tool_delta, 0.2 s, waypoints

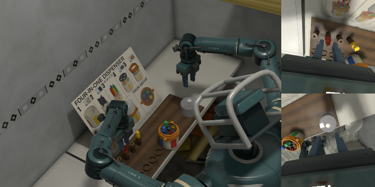R 94 1260 1405, 1 100 0, 67 0 74, 38. L -193 1348 1147, 0 100 0, 57 0 82, 25. Base. Camera 1450, -6 68 73, 100 9 0

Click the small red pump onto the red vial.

R500500500 L499500514500499498500 B500500500
